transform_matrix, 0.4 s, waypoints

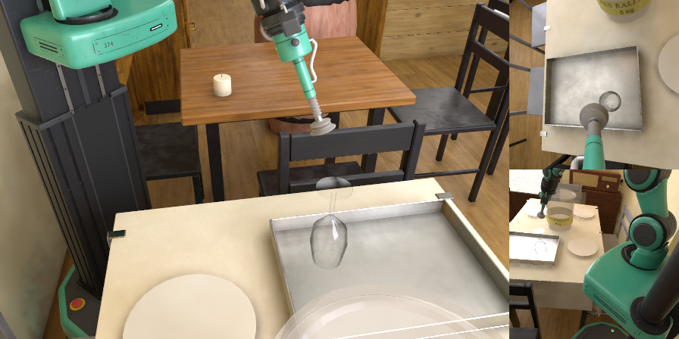R 650 11 303, 43 1 -91, -63 -72 -30, 40. Camera 942 -556 682, -49 64 -59, 80 60 -2
matrix: 0.651 -0.629 0.425 0.650 -0.699 -0.715 0.012 0.011 0.297 -0.304 -0.905 0.303; gripper: 0.040

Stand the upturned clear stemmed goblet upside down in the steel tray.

matrix: 0.651 -0.629 0.425 0.647 -0.699 -0.715 0.012 0.011 0.297 -0.304 -0.905 0.304
